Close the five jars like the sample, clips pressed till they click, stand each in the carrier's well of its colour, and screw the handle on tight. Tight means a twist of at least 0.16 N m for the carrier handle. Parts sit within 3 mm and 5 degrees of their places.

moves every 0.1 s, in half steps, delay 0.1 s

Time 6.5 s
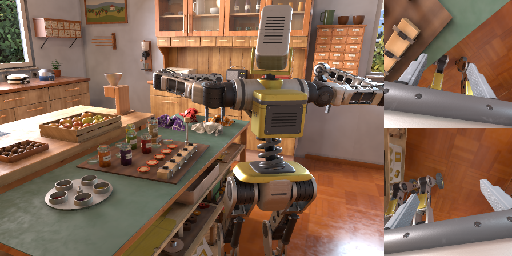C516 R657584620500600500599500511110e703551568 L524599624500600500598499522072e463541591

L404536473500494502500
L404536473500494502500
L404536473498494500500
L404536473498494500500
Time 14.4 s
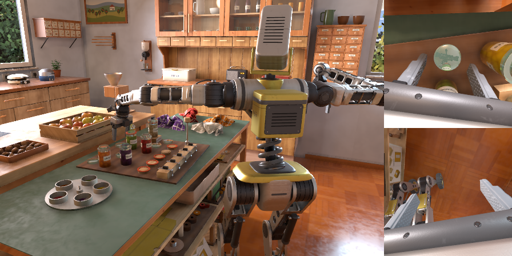C516 R657584620500600500599500511110e703551568 L399626634484598513563500578073e451555571

L502500500500500502500
hold
hold
hold
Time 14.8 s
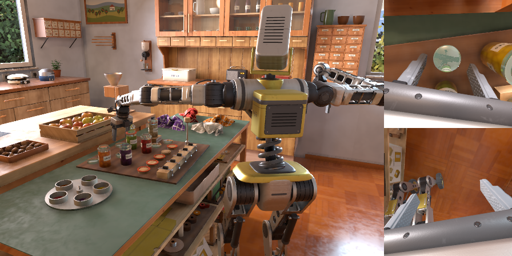C516 R657584619500600500599500511110e703551568 L400626634483598513563500578073e450556571

L498520500
L498542500500498498500
L500544502
L500532502
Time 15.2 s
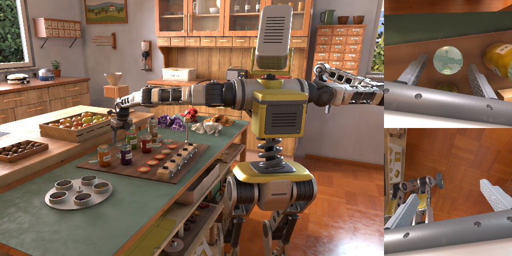C516 R657584619500600500599500511110e703551568 L399631634484598513562500578073e452558573

L500518500
hold
hold
L500500500500500500479
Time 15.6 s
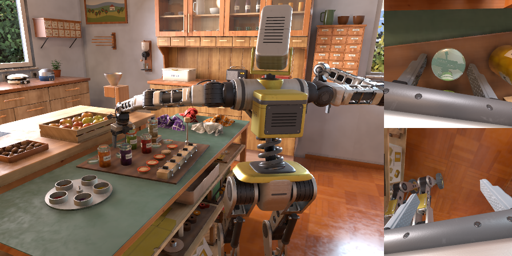C516 R657584620500600500599500511110e703551568 L399635634484598513562500578073e453561575

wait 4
L500500500500500500494
hold
hold
L502472500
